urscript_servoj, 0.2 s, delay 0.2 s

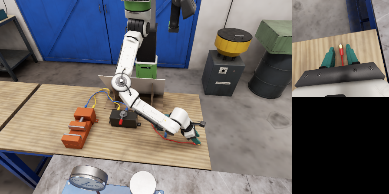R joints 14 65 -108 76 -93 36 -33, 733 380 58, -1 57 -82, 100 2 0, 36. Torso joints 588. Base. Camera 1309 155 900, -73 -9 -68, -11 99 -1
servoj([0.2479, 1.1291, -1.8926, 1.3340, -1.6147, 0.6324, -0.5776])
rq_move(158)
set_torso([0.588])
set_base([0.000, 0.000, 0.0000])

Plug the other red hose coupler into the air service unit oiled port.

servoj([0.2447, 1.1139, -1.8969, 1.3183, -1.6167, 0.6229, -0.5878])
set_base([0.000, 0.000, 0.0002])
